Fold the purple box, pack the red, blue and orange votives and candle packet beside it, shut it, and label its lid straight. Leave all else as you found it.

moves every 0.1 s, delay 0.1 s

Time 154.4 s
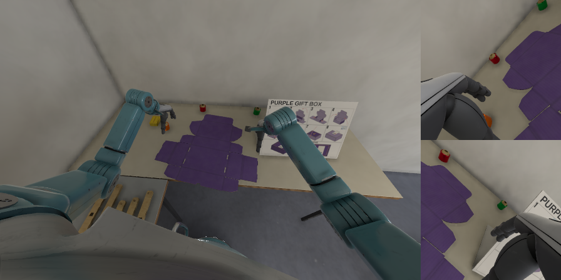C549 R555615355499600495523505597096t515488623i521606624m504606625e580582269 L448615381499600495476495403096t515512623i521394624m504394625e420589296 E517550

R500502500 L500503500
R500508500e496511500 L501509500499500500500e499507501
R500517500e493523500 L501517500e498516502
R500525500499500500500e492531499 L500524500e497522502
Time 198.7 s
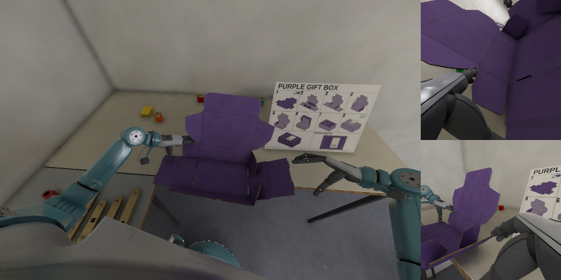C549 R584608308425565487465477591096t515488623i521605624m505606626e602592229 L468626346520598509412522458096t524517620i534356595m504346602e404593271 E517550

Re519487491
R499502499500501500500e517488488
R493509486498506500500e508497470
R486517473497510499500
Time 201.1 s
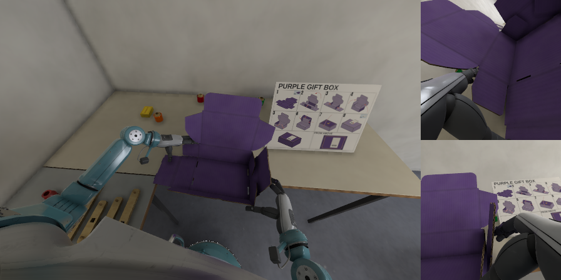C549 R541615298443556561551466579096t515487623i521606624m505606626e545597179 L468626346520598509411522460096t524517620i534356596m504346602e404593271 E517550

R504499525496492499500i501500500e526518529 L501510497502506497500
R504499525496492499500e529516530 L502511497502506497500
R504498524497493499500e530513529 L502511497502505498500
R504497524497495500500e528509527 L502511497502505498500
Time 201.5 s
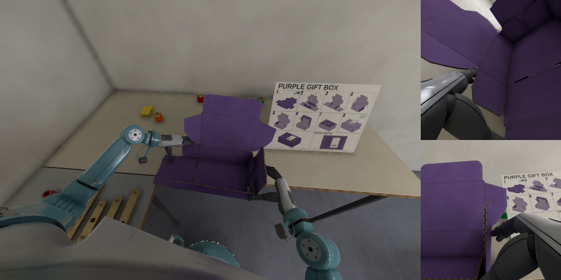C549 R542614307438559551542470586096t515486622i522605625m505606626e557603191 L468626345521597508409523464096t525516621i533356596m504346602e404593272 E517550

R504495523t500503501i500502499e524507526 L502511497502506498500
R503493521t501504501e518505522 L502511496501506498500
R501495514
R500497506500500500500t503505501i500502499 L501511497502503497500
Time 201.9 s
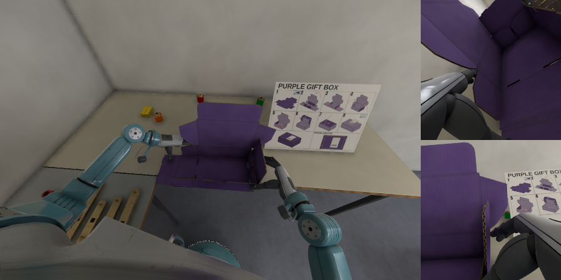C549 R544612314437560549540471587096t513486621i521603625m505606626e565605199 L468626345521597506408522468096t524515621i533356596m504346602e403592273 E517550

Rt503504501 Li488501502
R499500501t503502501 Li485502503
Rt503499500 Li485503503
Rt502496499 Li491503502
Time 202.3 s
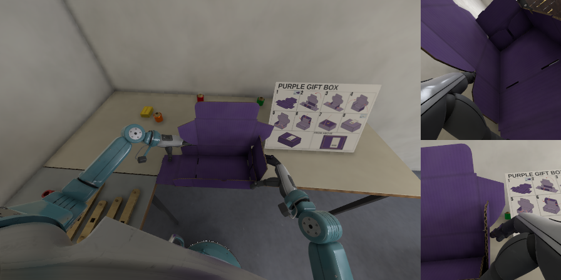C549 R544612315437560549540471587096t515486621i521602626m505606626e565605200 L468626344522597507408523469096t523516621i518358598m504346602e403592273 E517550

Rt502497499i500505499 Li502500500
R499501501i500506498 Li513498497
Ri500506498
hold
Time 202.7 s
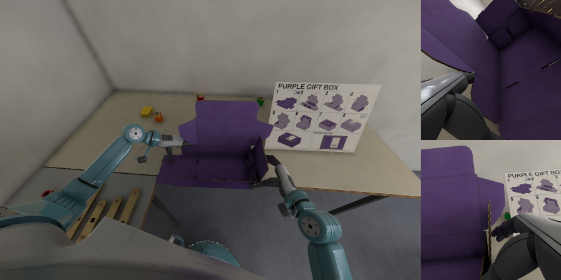C549 R544612315437560549540471587096t516483620i521606624m505606626e565606199 L468626344521597507408522469096t523516621i522358599m504346602e404592273 E517550

Rt500501500
Rt499501500
R498499502503498498500i501500500
R497495502508496494500i501499500e522497499
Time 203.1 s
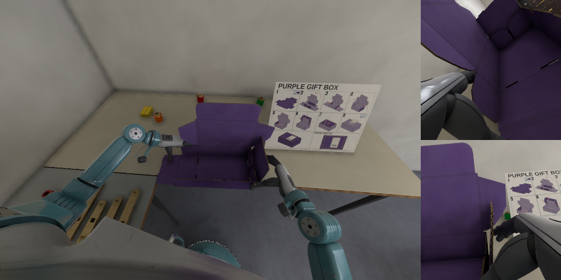C549 R544612315437560549539469587096t516483620i521608623m505606626e566605199 L468626344521597507408522469096t523515621i527358597m504346602e404592273 E517550

R495492503512493491500e532495501
R493492503511490490500i501499501e537493506
R492494504508487491500t499501501i501499501e541491513
R491497504504484491500t499502501e546488521
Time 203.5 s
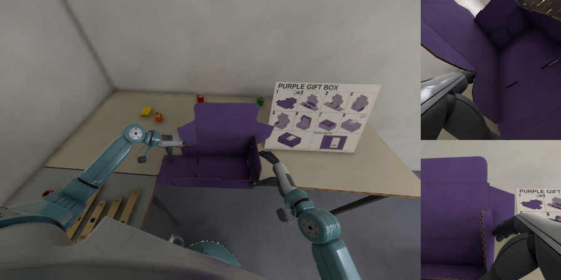C549 R541609316438561550522453585096t516482620i521608623m505606626e580603202 L468626344521597507408522469096t523515621i527358597m504346602e404592273 E517550

R491499505500483491500i502498501e544487527
R490500505496483490500t498502500i502497501e535487530
R489502504493484489500e525490531 Li500500501
R488503504491486488500t498503501i502497501m500499500e516492531 Li500502504
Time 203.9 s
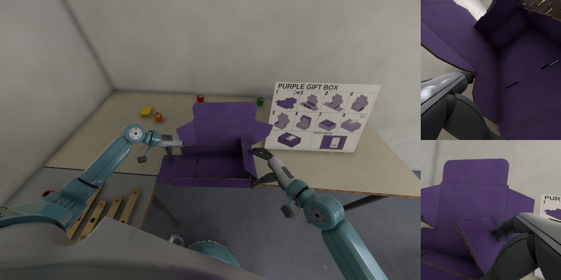C549 R538609316438571534496454589096t515481619i522606624m504608625e594598213 L468626345521597507408522468096t523516621i526358597m504346602e403592273 E517550

R488505504490489487500 L500511498i500504506
R490505503489492485500t500503501 Li501503504
R491506502489494484500t501503501i499501500m501498500 Li503501501
R493506503489497483500t501504503 Li505498497
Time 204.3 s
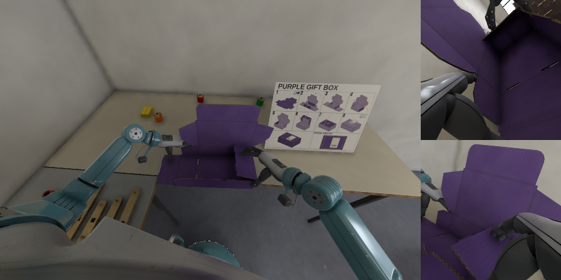C549 R535611317451586516477470593096t514486621i523605624m504608625e596597225 L468626345522597507408523469096t523516621i525359600m504346602e404592273 E517550

R494507503489499483500t501503502m501497501
R495507502489500483500t501501501
R496507502489501483500
R497507502490502483500m500497501
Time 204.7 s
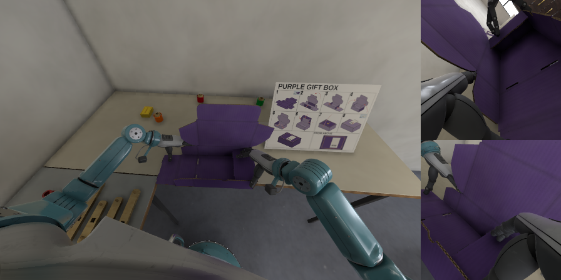C549 R534614317473596502473490596096t515487623i522606624m505607625e592596237 L468626345521598507408522468096t523516621i527357598m504346602e404592274 E517550

R497507502490502483500
R498506500490501483500
R499504499489498484500
R501501497489495486500m499496501
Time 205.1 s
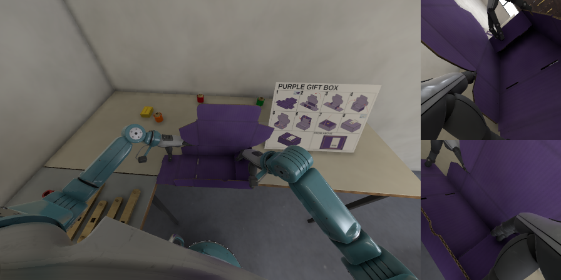C549 R534616316497599489473510596096t515487623i522606624m505607625e587593249 L468626345521598507408522468096t523515621i527357598m504346602e404592274 E517550

R503499497491491489500
R505499499496486492500m498496501
R506500502500482494500
R507501503502481494500m498496500
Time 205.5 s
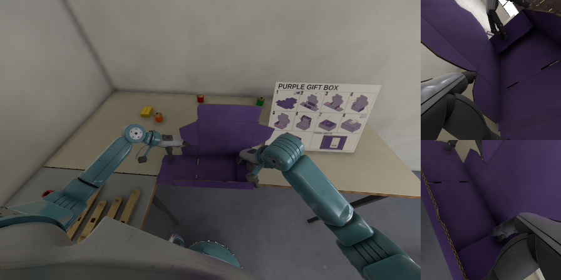C549 R536615315513598484458520588096t516487623i522606624m505606626e588589254 L468626345521598507408522468096t523515621i527357598m504346602e404592274 E517550

R507502503503482496500
R507503504505483499500
R508505504507483501500
R508506505509484503500m499499500
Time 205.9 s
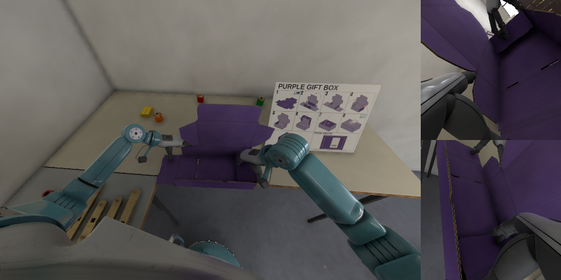C549 R539616317518598495437516576096t516487623i522606624m504604625e594587253 L468626345521598507408522468096t523515621i527357597m504346602e404592274 E517550

R507507505510484505500
R507507506510484506500m499501500
R508507506510485506500
R508508506510485505500m499501501
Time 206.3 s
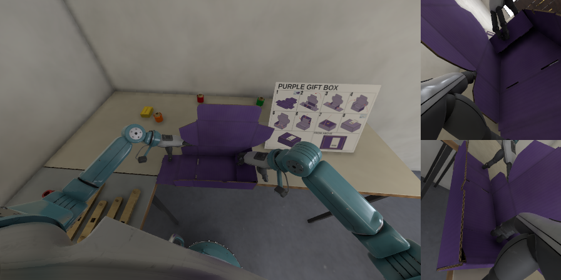C549 R542618319511599511422502562096t516487623i522606624m504605625e599587248 L468626345521598507408522468096t523515621i527357597m504346602e404592274 E517550

R506507505509487504500
Rm499500501
hold
R500501501m500499500
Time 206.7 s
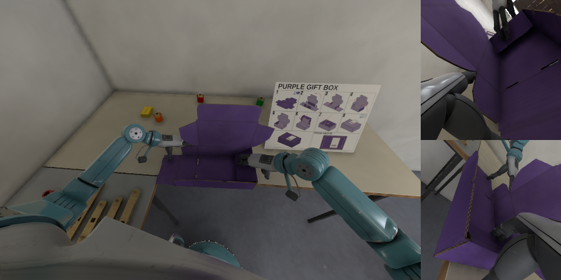C549 R543620321504598522414493550096t516487623i522606624m503607626e603586243 L468626345521598507408522468096t523515621i527357597m504346602e404592274 E517550

hold
R500501502499499500500t500502501i500498501
R500501506498493500500t500508501i500493501m501499500
R501500511498486500500t499512501i500489501
R502500513497483500500t499513501i500493501
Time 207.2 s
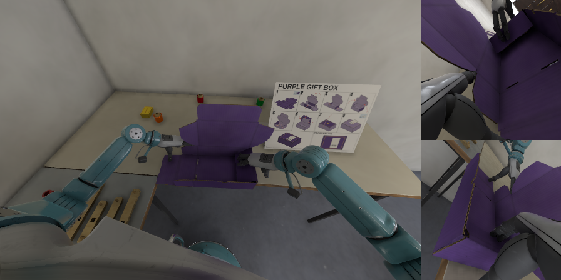C549 R543620322502598521409493541096t515493624i522601625m504606625e603584246 L468626345521598507408522468096t523515621i527357597m504346602e404592274 E517550

R502499514497482500500t500511501i499501501
R502499514497482500500
R501500514497482499500t500502499
R500500513497484499500t500501498
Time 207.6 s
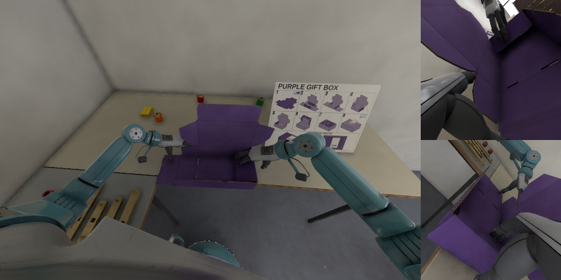C549 R544619328497599516402494516085t515505625i521603625m504606625e600579256 L468626345521598507408522468096t523515621i527357597m504346602e404592274 E517550

R500500512498487500500t500506499
R499501509499493499500t500510499
R499502506t500511500
R498502505t500512500
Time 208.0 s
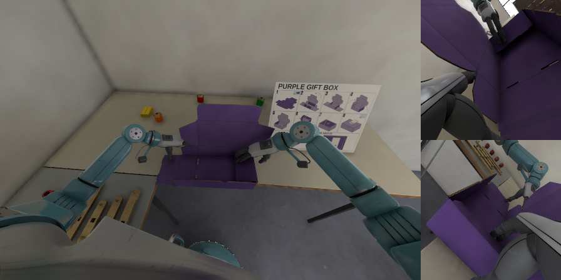C549 R544619331496599514400495504079t515511624i521603625m504606625e597577261 L468626345521598507408522468096t523515621i527357597m504346602e404592273 E517550

R498502505500500499500t500514500
R498502505500500498500t500507500i500498501
R498502505t500505499i500494502m500497501
R498502505m500497500
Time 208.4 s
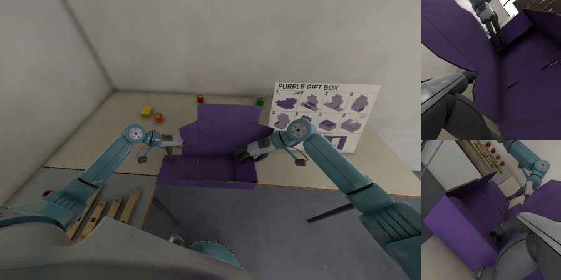C549 R543620333497599514400497504066t516524624i521603625m504606625e595576264 L468626345521598507408522468096t523515621i527357597m504346602e404592274 E517550

R498502505500500499500t500503499i500493501m500496500
R499503505500500498500
R499504504500500497500t500501500i499496500
R499506503500500497500
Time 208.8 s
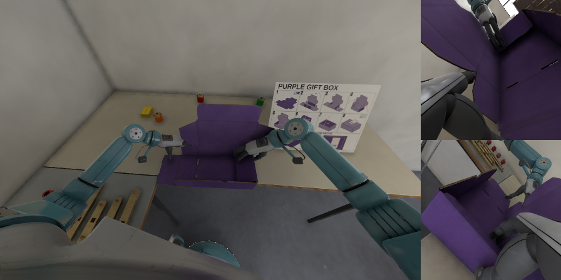C549 R543620334499599514400499504059t516526623i522598626m504602625e594576265 L468626345521598507408522468096t523515621i527357597m504346602e404592274 E517550

R499507503500500497500t500501500i499497500m500499500
R499507503499500496500
R499507503499500496500i500497500
R499507503500501497500t500501500m500499500
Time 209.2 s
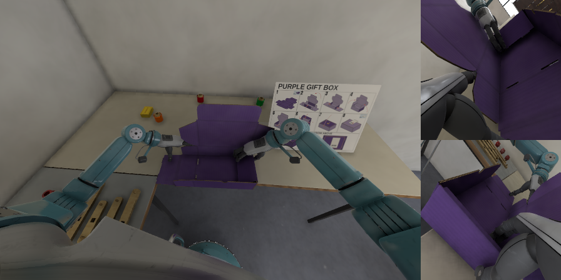C549 R542623335504599513400503504057t516527624i521596626m504601625e592576267 L468626345521598507408522468096t523515621i527357597m504346602e404592274 E517550

R499507502500501497500
R499507501500500497500t500501500i500498501m500499500
R500507501t500501500i500497501m500499500
R500507501500500498500m500499500
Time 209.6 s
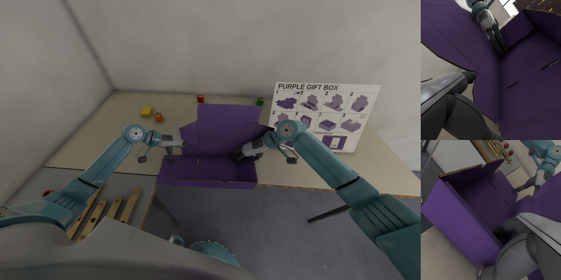C549 R542625335507599514400506504055t516528624i521595626m504600625e592576267 L468626345521598507408522468096t523515621i527357597m504346602e404592274 E517550

R500506501
R499504501500500498500i500498500
Rt500501500m500499500
Rt500502499i500497500
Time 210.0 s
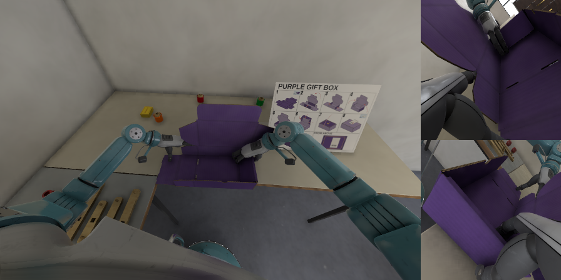C549 R542627335509599514400508504054t516528624i521594626m504600625e591576267 L468626345521598507408522468096t523515621i527357597m504346602e404592274 E517550

Rt500504499i500496500m500498500
Rt500505499i500495500m500498500
Rt500502500i500496500
R501501501t500503499i500495500m500498500
R502501501t500503499i500495501
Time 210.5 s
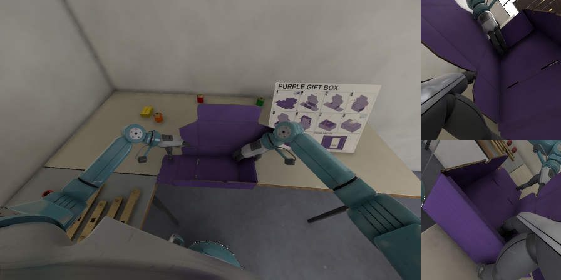C549 R542627335509599514400509504049t516531623i521593626m504598625e591576267 L468626345521598507408522468096t523515621i527357597m504346602e404592274 E517550

R503501501t500505499i500493501m500497500
R503501501
R503501501499500501500i500492500
R503501501i500492500m500499500
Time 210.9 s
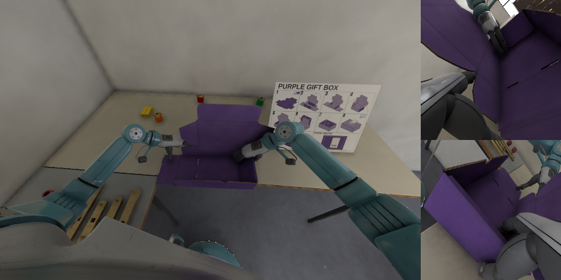C549 R543627335509599514400508504044t516535622i521592626m504595625e591576267 L468626345521598507408522468096t523515621i527357597m504346602e404592274 E517550

R502501501500500501500t500500501i500496500
R502500501500500501500t500498501i500499500
R501500501500500502500i500499500
R500501501t500499500i500498500m500499500
